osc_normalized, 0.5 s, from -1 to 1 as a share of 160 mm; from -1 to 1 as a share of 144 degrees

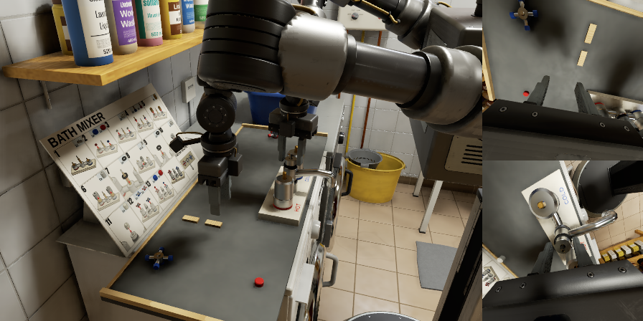R 408 11 978, 0 -1 -100, -98 21 0, 38. L 516 235 969, 0 0 -100, 0 -100 0, 50. Base. Camera 274 831 1407, 27 -84 -47, -95 -31 -1

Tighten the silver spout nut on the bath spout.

[-0.001, 0.002, 0.001, 0.001, 0.001, 0.438, 0.31, 0.000, 0.000, 0.000, 0.000, 0.000, 0.000, 0.09, 0.000, 0.000, 0.000]
